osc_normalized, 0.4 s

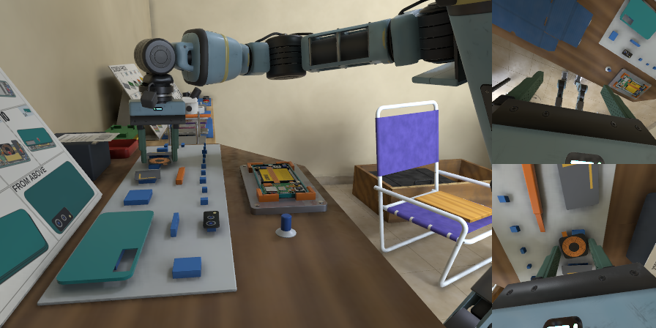R 593 -488 20, 4 -2 -100, 100 -5 4, 54. L 500 73 284, 0 0 -100, 0 -100 0, 110. Base. Camera 669 261 226, -33 -90 -30, -94 35 -1

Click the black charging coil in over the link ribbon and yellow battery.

[0.000, 0.000, 0.000, 0.000, 0.000, 0.000, 0.10, 0.000, 0.000, 0.000, 0.000, 0.000, 0.000, -1.00, 0.000, 0.000, 0.000]
